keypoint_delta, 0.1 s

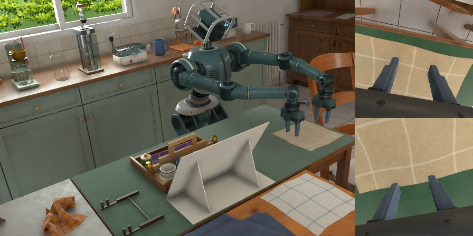R 494 846 1621, 5 100 3, 51 0 -86, 48. L 677 847 1735, -5 100 -2, 53 1 -85, 49. Base. Camera 901, -4 41 91, 100 9 0

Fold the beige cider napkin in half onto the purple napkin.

R500519500500500500500500500 L499520499501500499501500499 B500500500
